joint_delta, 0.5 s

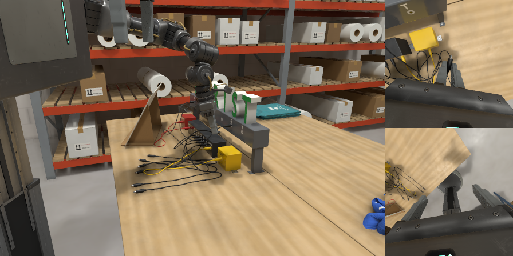R joints 152 7 -126 123 -34 39 -154, 380 -76 534, 0 0 -100, 0 -100 0, 110. L joints 71 62 -92 114 -67 -28 139, 466 403 200, 25 3 -97, 4 -100 -2, 11. Torso joints 918. Base. Camera 580 -557 530, -19 93 -32, 98 20 -1

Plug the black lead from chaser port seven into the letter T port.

R499500499499500500498500 L536558517407495504627489 B500500500
